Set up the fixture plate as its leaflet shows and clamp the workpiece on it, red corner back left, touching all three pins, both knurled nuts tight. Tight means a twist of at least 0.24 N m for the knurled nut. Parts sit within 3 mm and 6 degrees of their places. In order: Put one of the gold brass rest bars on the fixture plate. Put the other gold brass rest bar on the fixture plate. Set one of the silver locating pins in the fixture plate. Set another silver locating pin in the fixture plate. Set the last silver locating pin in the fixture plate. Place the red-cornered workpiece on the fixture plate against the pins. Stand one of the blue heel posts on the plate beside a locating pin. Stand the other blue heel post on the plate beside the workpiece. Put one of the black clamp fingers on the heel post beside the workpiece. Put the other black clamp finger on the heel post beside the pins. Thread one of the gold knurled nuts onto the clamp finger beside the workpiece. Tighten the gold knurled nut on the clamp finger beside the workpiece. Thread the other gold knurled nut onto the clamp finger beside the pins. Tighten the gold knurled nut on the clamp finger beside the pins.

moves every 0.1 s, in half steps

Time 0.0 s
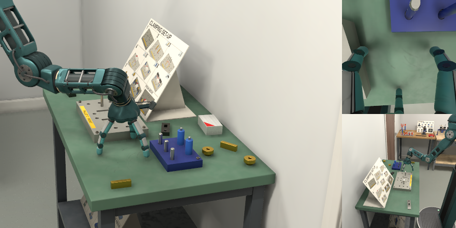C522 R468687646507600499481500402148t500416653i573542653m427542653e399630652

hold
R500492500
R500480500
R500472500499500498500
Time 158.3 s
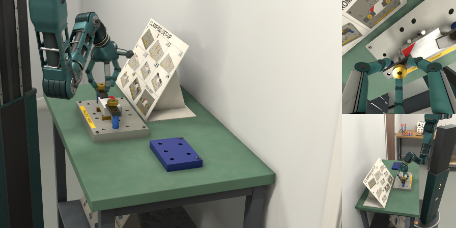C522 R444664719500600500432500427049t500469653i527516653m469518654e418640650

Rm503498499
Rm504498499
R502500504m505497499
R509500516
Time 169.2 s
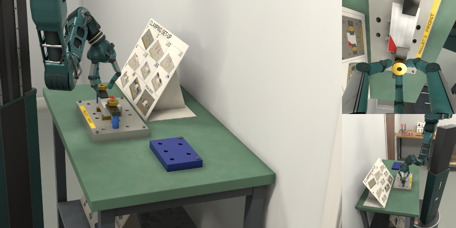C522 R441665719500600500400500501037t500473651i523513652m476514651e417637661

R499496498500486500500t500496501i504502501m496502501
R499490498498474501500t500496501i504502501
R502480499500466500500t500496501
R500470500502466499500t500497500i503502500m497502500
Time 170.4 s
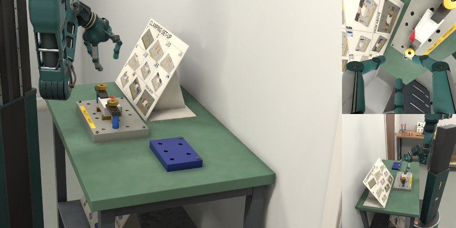C522 R443640720515591538409527470070t500456652i537521653m463522652e415640648

R529460512534492483500
R539474516533492481500
R540488518533492481500
R530500515532494482500
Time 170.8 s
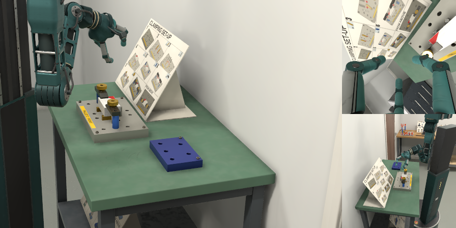C522 R450633724523577560415546473070t500456652i537521653m463522652e415642636

R502508506528496484500
R480510498520496487500
R481508495512496493500
hold
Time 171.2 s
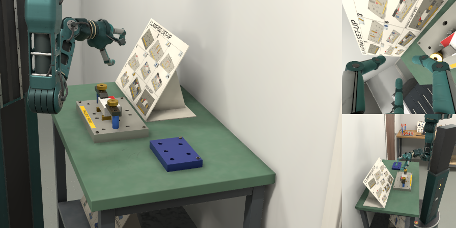C522 R449634724527564572421557479070t500456652i537521653m463522652e413641623

hold
hold
hold
hold
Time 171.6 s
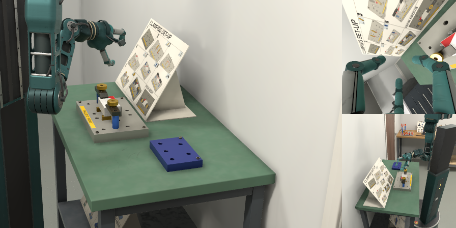C522 R449634725527564572421557479070t500456652i537521653m463522652e413641622

R499502498
R500502500
hold
hold
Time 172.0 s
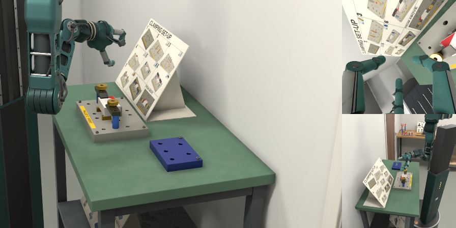C522 R449635724527564572421557479070t500456652i537521653m463522652e413641622

hold
hold
hold
hold
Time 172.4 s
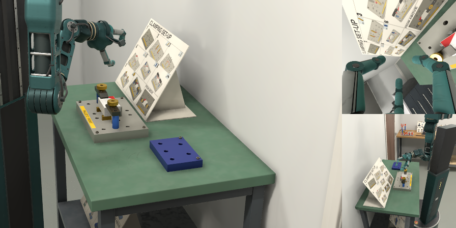C522 R449635725527564572421557479070t500456652i537521653m463522652e413641622

hold
hold
hold
hold
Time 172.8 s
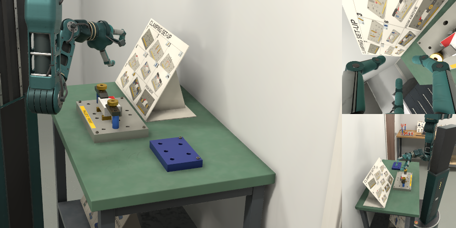C522 R449635725527564572421557479070t500456652i537521653m463522652e413641622

done
